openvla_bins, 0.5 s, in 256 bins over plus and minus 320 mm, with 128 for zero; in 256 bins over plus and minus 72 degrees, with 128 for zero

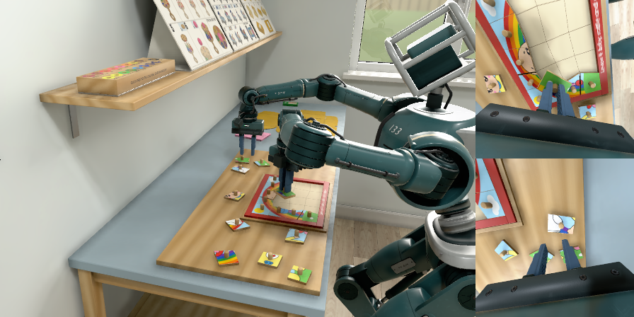R 36 -26 1511, -1 93 36, -98 -9 19, 30. L 143 86 1226, -3 93 38, 68 30 -67, 10. Base. Camera 1409, 2 -93 -38

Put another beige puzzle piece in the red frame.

122 124 152 129 100 117 69 164 116 167 126 177 148 1 128 128 128
